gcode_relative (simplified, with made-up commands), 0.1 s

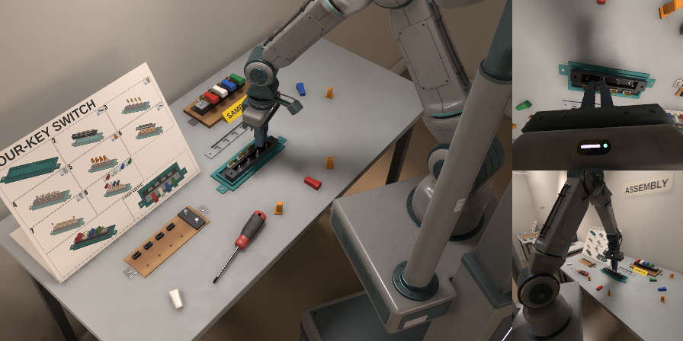R 406 302 69, -1 1 -100, -70 71 1, 9. Base. Camera -538 646 1076, 63 -22 -75, -32 -95 1

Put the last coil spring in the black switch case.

G91 G1 X2.6 Y-4.5 Z-1.4 A0.0 B0.0 C0.0 S6.0
